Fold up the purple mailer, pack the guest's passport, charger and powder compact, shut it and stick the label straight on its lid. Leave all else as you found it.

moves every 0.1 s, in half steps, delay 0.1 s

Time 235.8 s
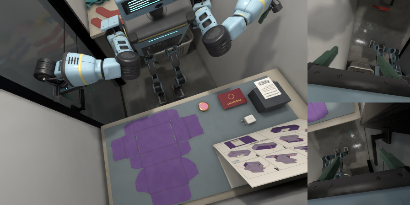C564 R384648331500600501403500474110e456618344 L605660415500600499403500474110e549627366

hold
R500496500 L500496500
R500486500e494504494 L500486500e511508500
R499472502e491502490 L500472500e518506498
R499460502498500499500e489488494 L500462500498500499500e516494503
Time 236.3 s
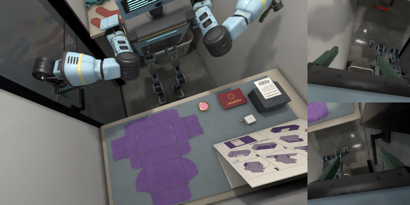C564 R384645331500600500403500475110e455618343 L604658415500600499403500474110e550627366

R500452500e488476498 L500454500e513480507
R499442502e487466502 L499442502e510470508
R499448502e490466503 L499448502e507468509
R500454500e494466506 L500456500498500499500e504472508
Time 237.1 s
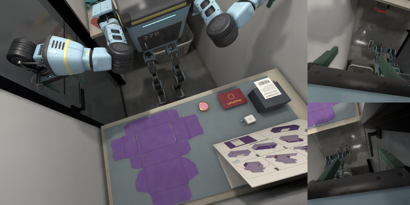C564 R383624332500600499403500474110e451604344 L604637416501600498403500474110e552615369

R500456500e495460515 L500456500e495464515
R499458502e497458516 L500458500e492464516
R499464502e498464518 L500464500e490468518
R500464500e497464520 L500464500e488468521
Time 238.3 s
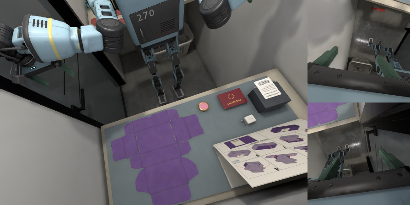C564 R384609331499600501403499474110e449588355 L605621415500600500403500474110e545601380

hold
R478466520510510520489e510476508 L514470496528494493489e481488500
R458434534523520544477e518462515 L529440489556488486477e479498499
R458416540526524554500e519480513 L532426488565484479500e491518501
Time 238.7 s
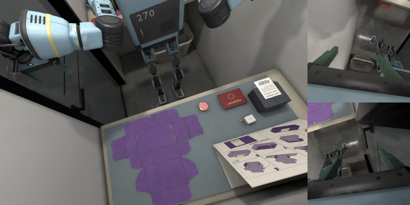C564 R380604334489599507403491479102e449586355 L607617415503599514404507472103e544600380

R468414542527526556482e512510502 L526430492564480474480
R475414540525526560500e510528497 L520432492561478466500
R477416534525522562500 L515436488558480463500
R483416530524520564500 L514442484556486461500
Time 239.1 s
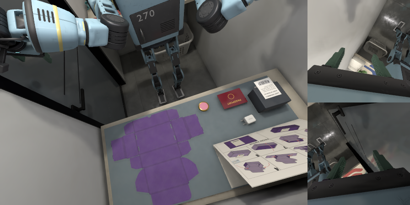C564 R374586342452583530412453492077e452586357 L612602412517580558414541469076e543607380

R491418524526518564500 L516450478557494459500
R502424511525512566500 L517460470555500458500
R513428498527506567500 L516464466553506457500
R523438483532500565500e494588500 L514470460553512459500
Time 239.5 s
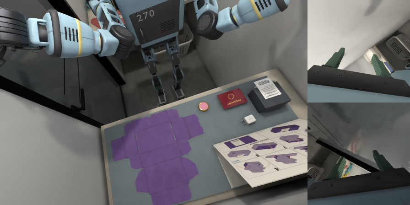C564 R374567346422539550449415486077e454601356 L615591406535535587436577494076e544624383

R530448470537494562500e487596502 L510474455552516461500
R530458458541492559500 L504476448551518463500e503578533
R533466450543490558500 L500480445553522466500e511582540
R537474445544490556500 L495482441552524468500e507580545
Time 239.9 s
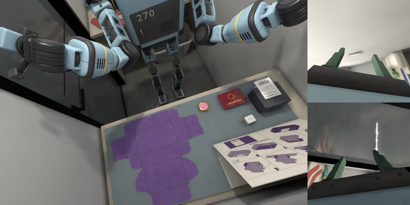C564 R380557339414493550485409462077e452616356 L617586396549494587458586529076e544636387

R540480440546490555500 L489486437551526469500
R546486436547490553500 L482488432551528471500
R554492432548488551500 L474492429552528472500
R563498429550488550500 L471496426552528474500
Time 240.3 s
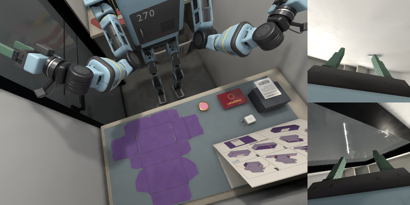C564 R390554325423444532524429433077e447635361 L614583382558452565487573567076e545652397

R572502428550490552500 L465498424552528474500
R576506429550490552500 L458502421554528473500
R580512429550490552500 L452504419554528473500
R586518431547492553500 L448508420554528473500
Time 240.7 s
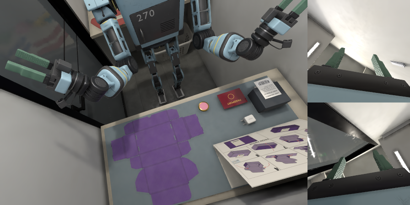C564 R408555308454411495551478417077e437653369 L604584362554419521519536591076e547667412

R590524432546492555500 L444512419555528471500
R594530434546494555500 L440518419556526469500
R596534434544496556500 L433522421556526469500
R598540439541496557500 L428526421554524468500
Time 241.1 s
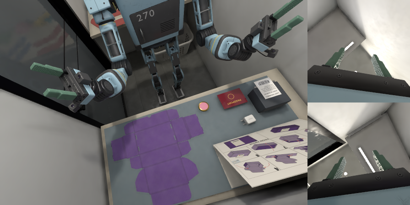C564 R429562293493408462552529420077e425661373 L591588344534409475540490591076e554674425

R597546443541496559500 L426530423554524468500
R595554447539496558500 L424536428553524466500
R594558451537496558500 L422540432553524466500
R593564454535498557500 L421544436553522466500
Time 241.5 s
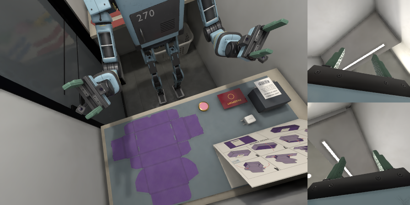C564 R447572283527424440536565433077e413661373 L576595330509420441546451574076e564674431

R591568460532498558500 L417548441551520463500
R586576467532498560500 L417556447551520463500
R580580473530498559500e427428466 L417560453551520463500
R574588477529498561500e437416463 L419564460550520461500
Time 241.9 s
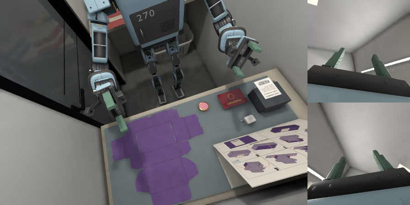C564 R467589275553459426502588452077e399653368 L558607318481450416538417541076e578669434

R567594484527498563500e452412462 L420568467550518461500e573432473
R560596492526494564500e467408463 L426574476552516461500
R554604498526492564500e483410464 L428580483553516459500
R542602507525490566500 L432580493551516459500
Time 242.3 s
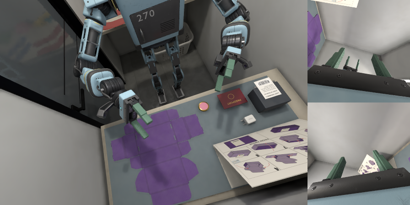C564 R483613272565507424456585470077e388631359 L540626311460499408510401497076e594653426

R529604513525488568500 L438582501551516459500
R510600520523484566500 L445580510550518456500
R495596526524480564500 L450576516548520455500
R480590531526478564500 L456574523548522455500
